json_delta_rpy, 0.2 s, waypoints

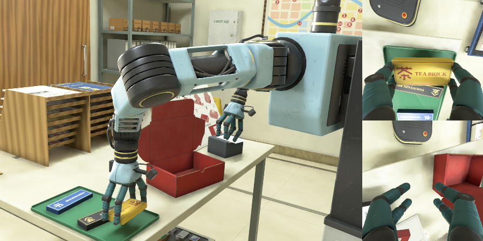R 468 -201 135, 2 37 -93, 3 93 37, 46, tips 19 -31 131, 19 31 131, -19 31 131, -19 -31 131. L 357 378 63, 0 0 -100, -29 96 0, 106, tips 18 61 132, 19 -61 132, -19 -61 132, -19 61 132. Base. Camera -336 911 516, 67 -70 -23, -72 -70 5

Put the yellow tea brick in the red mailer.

{"right": {"position": {"x": -0.2, "y": 0.0, "z": 0.1}, "thumb": {"thumb_x": 0.0, "thumb_y": -0.2, "thumb_z": 0.3}, "index": {"index_x": 0.0, "index_y": 0.0, "index_z": -0.1}, "middle": {"middle_x": 0.0, "middle_y": 0.5, "middle_z": -0.6}, "ring": {"ring_x": 0.0, "ring_y": -0.6, "ring_z": 0.0}}, "left": {"position": {"x": 19.6, "y": -30.9, "z": 10.8}, "rotation": {"roll": 0.0, "pitch": 0.0, "yaw": -2.2}, "grip": 0.81, "thumb": {"thumb_x": 0.0, "thumb_y": -17.3, "thumb_z": 3.0}, "index": {"index_x": 0.0, "index_y": 28.4, "index_z": 3.5}, "middle": {"middle_x": 0.0, "middle_y": 28.4, "middle_z": 3.9}, "ring": {"ring_x": 0.0, "ring_y": -27.7, "ring_z": 3.4}}, "base": {"forward": 0.0, "left": -0.1, "turn_left": 0.0}}
